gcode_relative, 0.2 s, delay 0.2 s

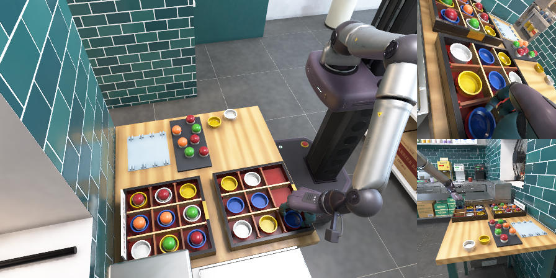R 360 497 38, 0 0 -100, 76 -65 0, 31, tips 15 16 124, 15 77 125, 6 45 62, -10 42 56, -22 42 51. Base. Camera 659 815 831, -8 -64 -77, -99 13 0

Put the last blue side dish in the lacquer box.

G91 G1 X0.0 Y0.0 Z0.0 A0.0 B0.0 C0.0 S39.6
M100 (thumb) -0.1 -2.6 0.1
M100 (index) -0.1 2.7 0.1
